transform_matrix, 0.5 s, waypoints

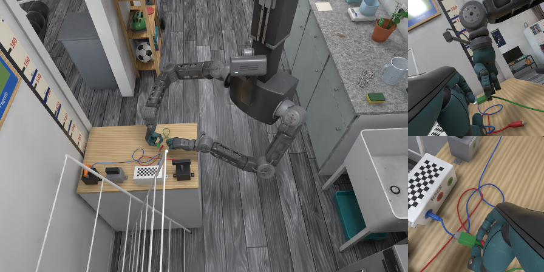R 519 -293 94, -25 58 -78, 61 -53 -59, 3, tips 17 36 107, 18 61 109, 6 45 62, -10 44 55. L 489 -221 113, 30 -55 -78, -54 57 -62, 11, tips 18 -28 106, 17 -66 108, 6 -43 74, -10 -40 66. Base. Camera 975 535 1524, -39 -39 -83, -68 73 -2
right matrix: 0.753 0.611 -0.247 0.519 0.619 -0.529 0.580 -0.293 0.224 -0.589 -0.776 0.094; gripper: 0.003; thumb: 0.017 0.036 0.107; index: 0.018 0.061 0.109; middle: 0.006 0.045 0.062; ring: -0.010 0.044 0.055
left matrix: -0.788 -0.537 0.302 0.489 -0.603 0.573 -0.555 -0.221 0.125 -0.619 -0.775 0.113; gripper: 0.011; thumb: 0.018 -0.028 0.106; index: 0.017 -0.066 0.108; middle: 0.006 -0.043 0.074; ring: -0.010 -0.040 0.066
base: 0.000 0.000 0.000

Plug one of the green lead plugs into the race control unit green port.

right matrix: 0.694 0.711 0.113 0.609 0.683 -0.701 0.205 -0.343 0.225 -0.065 -0.972 0.046; gripper: 0.000; thumb: 0.022 0.063 0.087; index: 0.024 0.035 0.088; middle: 0.006 0.045 0.063
left matrix: -0.789 -0.464 0.402 0.485 -0.613 0.632 -0.474 -0.210 -0.034 -0.621 -0.783 0.077; gripper: 0.012; index: 0.017 -0.066 0.107
